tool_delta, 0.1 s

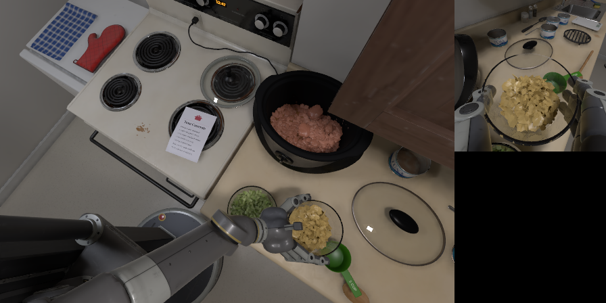R 144 741 7, 79 62 4, 4 0 -100, 137, tips 0 -84 178, 30 84 180, 0 77 179, -30 74 178. Camera 879, -11 94 31, 99 12 0

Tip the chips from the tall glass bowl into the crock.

R503499498500500500485t500514504i500491503m500484503r500484502
